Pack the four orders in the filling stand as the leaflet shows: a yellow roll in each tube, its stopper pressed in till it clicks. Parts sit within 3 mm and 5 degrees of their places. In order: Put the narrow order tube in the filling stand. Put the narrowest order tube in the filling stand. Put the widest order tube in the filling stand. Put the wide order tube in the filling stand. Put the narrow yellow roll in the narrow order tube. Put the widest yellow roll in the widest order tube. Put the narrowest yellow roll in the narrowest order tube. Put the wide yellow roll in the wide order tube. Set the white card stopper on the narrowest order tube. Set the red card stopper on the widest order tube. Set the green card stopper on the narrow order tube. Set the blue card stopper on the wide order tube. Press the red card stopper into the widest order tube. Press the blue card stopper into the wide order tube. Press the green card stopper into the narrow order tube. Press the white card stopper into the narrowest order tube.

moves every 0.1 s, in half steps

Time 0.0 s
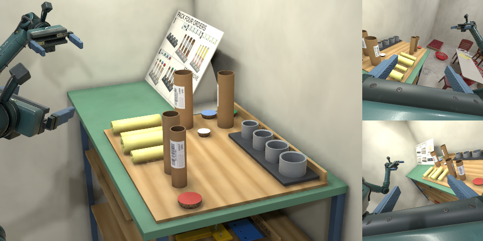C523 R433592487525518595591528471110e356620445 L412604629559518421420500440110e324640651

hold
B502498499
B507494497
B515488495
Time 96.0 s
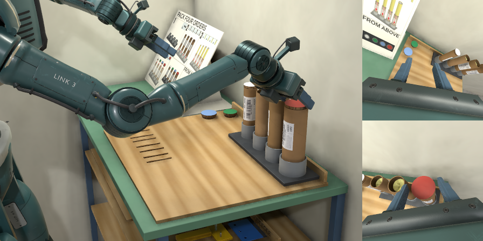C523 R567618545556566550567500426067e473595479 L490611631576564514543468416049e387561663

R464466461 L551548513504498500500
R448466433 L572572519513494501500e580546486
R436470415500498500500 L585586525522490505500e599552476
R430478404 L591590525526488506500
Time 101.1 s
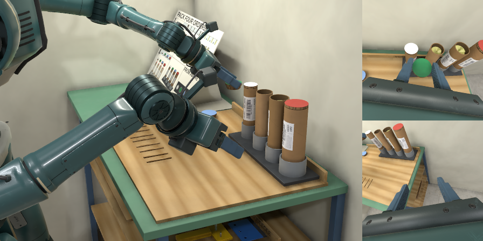C523 R517610469555564553570500429067e423604415 L537619586577562510513501401043e443574635

L534472456500510500500
R499500502500498500500 L519486480
L507494494
R500500500
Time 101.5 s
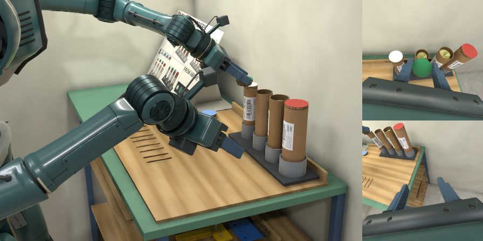C523 R517610469554564554571499429067e423604415 L541615580578562507508501400043e447573631

L500500500
L504502500
L525506502
L546508504
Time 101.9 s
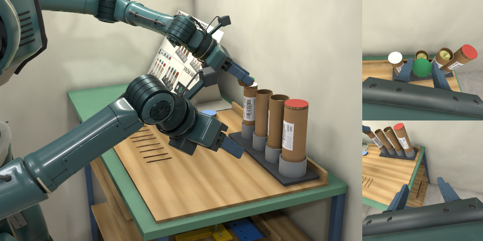C523 R517610469554564554571500429067e423604415 L542615580578562507508501400043e448573630

L555510503
L550512504498500499500
L535516504
L519520501
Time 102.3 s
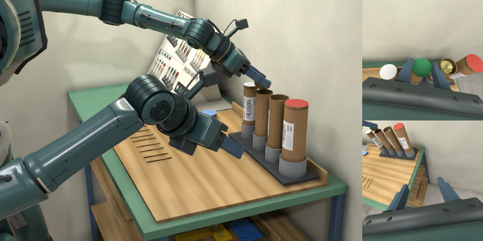C523 R517610469554564554571500429067e423604415 L553618581578563506508500400043e452573623

L504520500
L500518500
L500510500
L500504500
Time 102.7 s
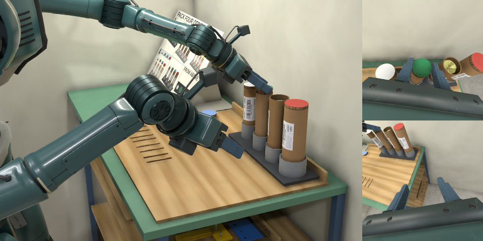C523 R517610469554564554571500429067e423604415 L555622581578562506508500400043e452575622

hold
hold
L500498500499500502513
hold
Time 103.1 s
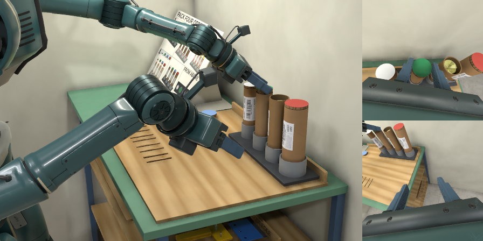C523 R517610469554564554571500429067e423604415 L555622581577563506508499400047e452575622

hold
hold
hold
hold
L476486505501494498517
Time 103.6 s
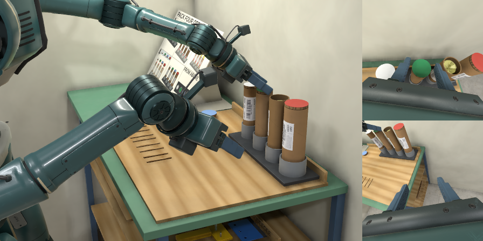C523 R517610469554564554571500429067e423604415 L554621581577563507509500400056e453575622

L448474515500486500500
L423478539500466500500
L408496566500448500500
L412522587500440500500
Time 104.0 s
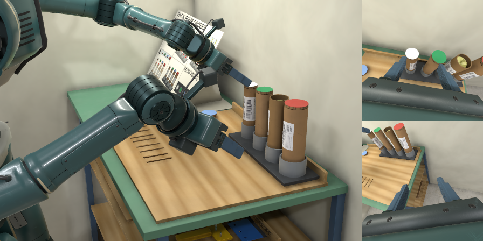C523 R517610469554564554571500429067e423604415 L537618592573563528537499407073e447575630

L423542602500436500500
L436560608500438500500
L446572610500442500500e478526510
L457578608500446500500
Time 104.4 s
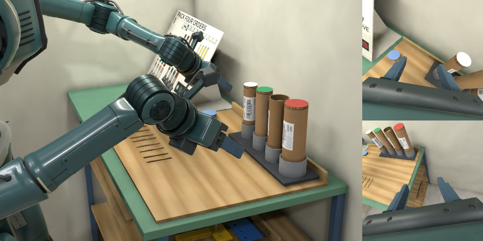C523 R517610469554564554571500429067e423604415 L524632615554562557573499432073e441581634

L462578606499446502500
L469574595499450502500
L477566581502456501500
L484550560502466501500
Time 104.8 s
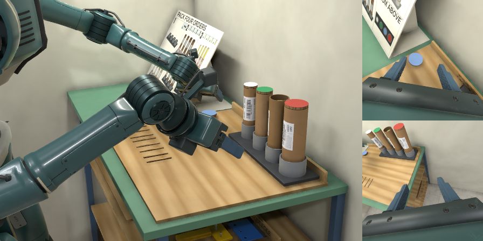C523 R517610469554564554571500429067e423604415 L517647634530562572592500462073e440588632

L490532539500476500500
L494516519
hold
L500498500500500500500
hold
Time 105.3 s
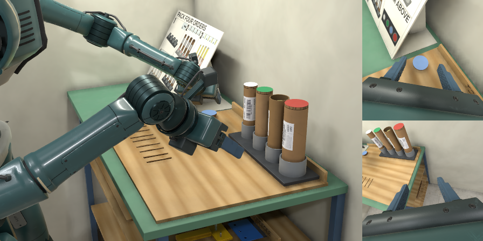C523 R517610469554564554571500429067e423604415 L516650638524562574595500469073e440590630

L501502503
L504520512
L508538523
L509546525500498500500
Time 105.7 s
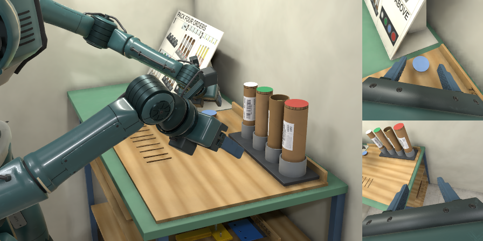C523 R517610469554564554571500429067e423604415 L517654641524562575595500469073e440591628

L509546525
L508538523
L506528518
L503516508
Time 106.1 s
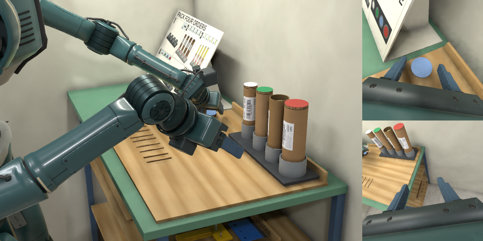C523 R517610469554564554571500429067e423604415 L518662646523562575596500470073e442594624

hold
hold
hold
L499500502500500500471
hold
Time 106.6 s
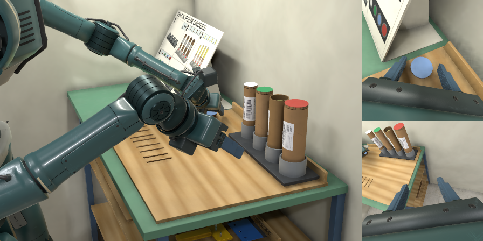C523 R517610469554564554571500429067e423604415 L519663646523562575595500470073e442594623

hold
hold
hold
hold
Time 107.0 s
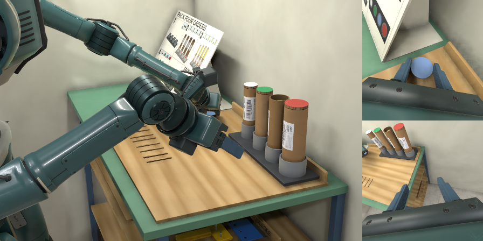C523 R517610469554564554571500429067e423604415 L519663646523562575595500470049e442594623

hold
hold
L500472494500504500500
L502440484500512500500
L508420460500524500500
